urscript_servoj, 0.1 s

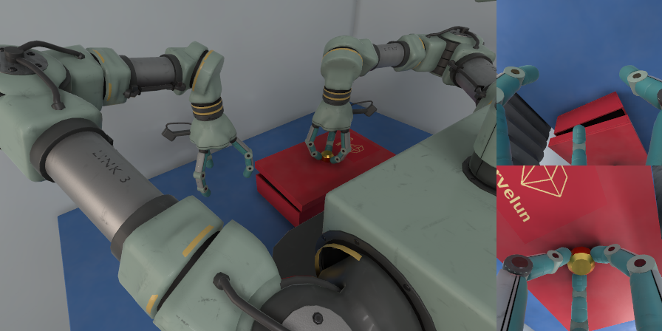R joints 94 46 -84 125 -123 114 97, 413 -185 103, 6 3 -100, -57 82 -1, 25, tips 0 -19 146, 19 12 146, -17 10 146. L joints 117 24 -111 104 -94 90 46, 463 89 139, -1 0 -100, 100 1 -1, 100, tips 0 58 147, 50 -29 147, -50 -29 147. Torso joints 260. Base. Camera -33 278 539, 71 -38 -59, -52 -85 -9
servoj([1.6452, 0.8012, -1.4630, 2.1835, -2.1554, 1.9975, 1.6906]) # right
rq_move(211) # right
set_thumb([0.000, -0.019, 0.146]) # right
set_index([0.019, 0.012, 0.146]) # right
set_middle([-0.017, 0.010, 0.146]) # right
servoj([2.0495, 0.4217, -1.9436, 1.8135, -1.6350, 1.5792, 0.8025]) # left
rq_move(76) # left
set_thumb([0.000, 0.058, 0.147]) # left
set_index([0.050, -0.029, 0.147]) # left
set_middle([-0.050, -0.029, 0.147]) # left
set_torso([0.260])
set_base([0.000, 0.000, 0.0000])

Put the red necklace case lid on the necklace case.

servoj([1.6347, 0.7891, -1.4668, 2.1696, -2.1621, 1.9885, 1.6889]) # right
rq_move(237) # right
set_thumb([0.000, 0.002, 0.135]) # right
set_index([-0.007, -0.003, 0.129]) # right
set_middle([0.008, -0.002, 0.131]) # right
rq_move(75) # left
set_index([0.051, -0.029, 0.147]) # left
